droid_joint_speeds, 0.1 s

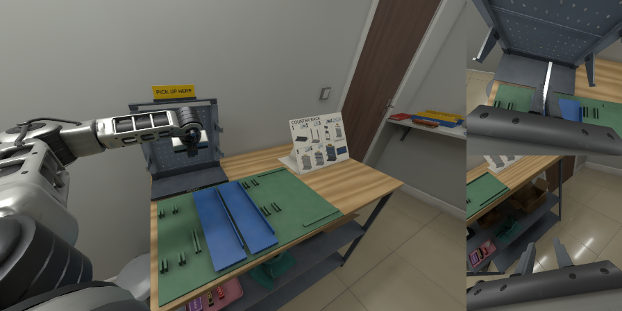R joints 22 108 -59 120 142 -7 122, 392 -394 125, 67 32 -67, 42 -91 0, 35. L joints 96 80 -94 110 -125 89 86, 452 486 222, 34 50 -80, 83 -56 1, 6. Torso joints 468. Base. Head 35 30. Camera 114 52 516, 71 50 -50, 57 -82 0

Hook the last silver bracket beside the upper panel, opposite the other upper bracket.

[-0.01, 0.00, 0.01, 0.00, 0.00, 0.01, 0.01, 0.68, 0.24, 0.59, 0.32, -0.04, 0.33, 0.18, -0.78, 1.00, 0.000, 0.000, 0.000, 0.00, 0.00, 0.00]
